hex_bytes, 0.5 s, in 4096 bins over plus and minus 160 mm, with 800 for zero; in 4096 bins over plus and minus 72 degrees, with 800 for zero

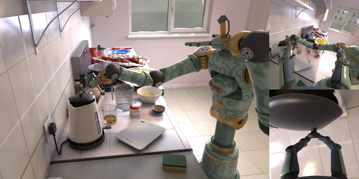R -242 357 824, -84 53 -7, 0 -13 -99, 13, tips 0 -12 96, 0 12 97. L 195 97 602, -41 7 91, 89 -16 42, 83, tips 0 50 96, 0 -49 97. Camera 1531, 0 39 92, 100 1 0

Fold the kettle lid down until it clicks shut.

87C81A854865835766FE2800800800800800800801805801800800800000800800800800800800
